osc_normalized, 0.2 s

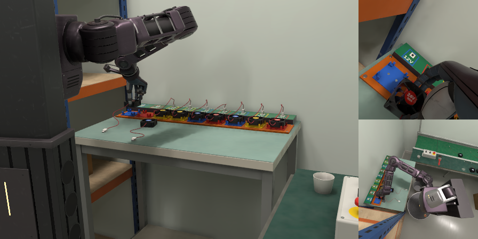R 513 -88 76, 1 8 -100, 98 -18 -1, 45, tips 13 9 105, 20 67 105, 6 66 105, -8 34 49, -18 34 44. Base. Camera -884 -584 379, 94 22 -25, 22 -98 -3

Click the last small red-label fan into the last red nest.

[0.145, -0.154, -0.047, -0.007, -0.003, -0.049, 0.25, 0.000, 0.000, 0.000, 0.000, 0.000, 0.000, 0.000, 0.000, 0.000, 0.000, 0.000, 0.000, 0.000, 0.000, 0.000, 0.000, 0.000, 0.000]
